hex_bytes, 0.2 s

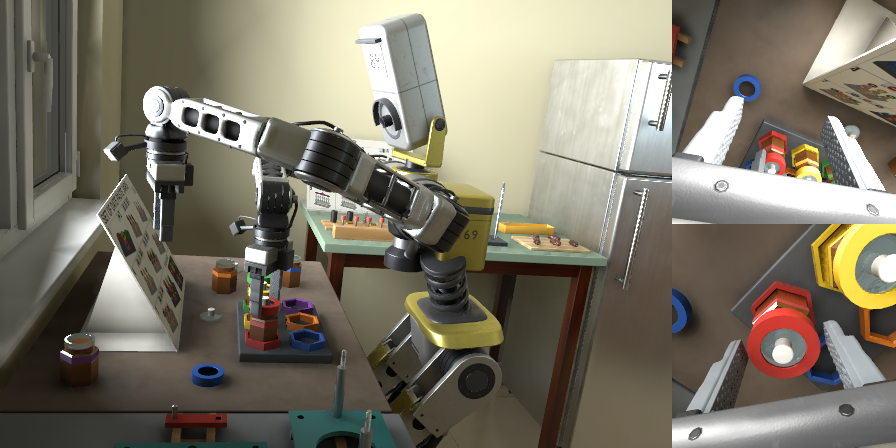R -93 438 1138, 0 100 0, 36 0 93, 67. L -270 282 1040, 0 100 0, -39 0 92, 69. Base. Camera 544, 2 23 97, 99 -10 0

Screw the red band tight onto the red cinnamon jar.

7FF8027FE8077FD2B0640800800800800800800602800800800
